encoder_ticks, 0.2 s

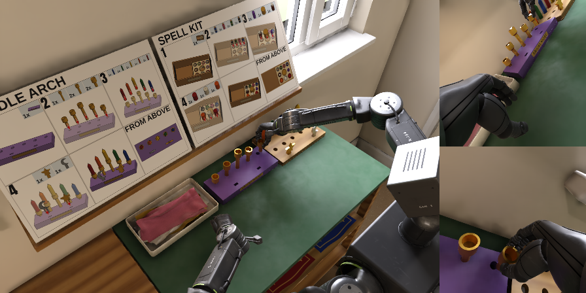R joints 102 35 -118 84 66 -46 85, 662 -172 91, 7 22 -97, 96 -28 0, 22, tips 13 22 104, 20 57 106, 5 57 105, -9 36 47, -18 35 42. L joints 103 68 -123 130 37 -39 62, 467 187 69, 15 -7 -99, -88 45 -17, 38, tips 13 -14 105, 18 -64 105, 3 -64 105, -10 -65 102, -23 -67 92. Torso joints 651. Base. Camera 19 597 1091, 53 -45 -72, -65 -76 0
3210,2449,701,3002,2797,1526,3014,22,13,22,104,20,57,106,5,57,105,-9,36,47,-18,35,42,3219,2820,651,3532,2467,1609,2754,38,13,-14,105,18,-64,105,3,-64,105,-10,-65,102,-23,-67,92,651,0,0,2048

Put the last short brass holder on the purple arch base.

3203,2435,707,2992,2797,1529,3010,7,14,32,102,19,52,104,5,53,104,-9,36,46,-18,35,42,3219,2821,651,3533,2467,1609,2754,38,13,-14,105,18,-64,105,3,-65,105,-10,-64,102,-23,-67,92,651,0,0,2048
